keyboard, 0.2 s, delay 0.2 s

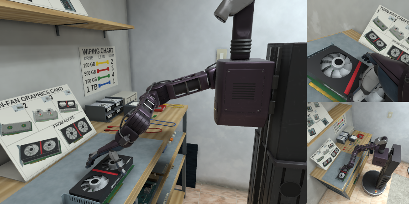R -171 397 572, -11 96 -24, -95 -3 31, 81, tips 12 -29 92, 17 107 93, 3 107 93, -11 108 91, -25 104 72. Base. Camera 442, -1 27 96, 100 3 0

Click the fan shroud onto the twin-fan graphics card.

> d15 r39 w4
